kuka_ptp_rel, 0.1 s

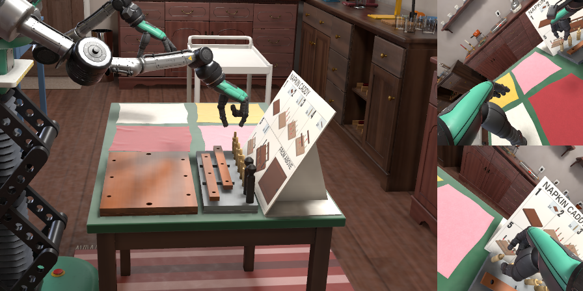R joints 56 7 -51 53 19 -60 39, 640 -59 878, 1 -1 -100, 100 -1 1, 18, tips 15 24 125, 15 69 126, 6 43 75, -10 40 66, -21 39 59. L joints 7 34 -1 128 28 -90 21, 419 264 989, 1 0 -100, -100 0 -1, 96, tips 15 12 123, 21 -106 124, 4 -106 125, -13 -107 122, -28 -104 102. Torso joints 326. Base. Camera 385 -1682 1406, 12 93 -34, 99 -12 3

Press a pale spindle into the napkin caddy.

R: PTP_REL {A1 0.17, A2 -0.36, A3 -0.01, A4 -0.98, A5 0.00, A6 0.57, A7 -0.18}
R: GRIP(17.8)
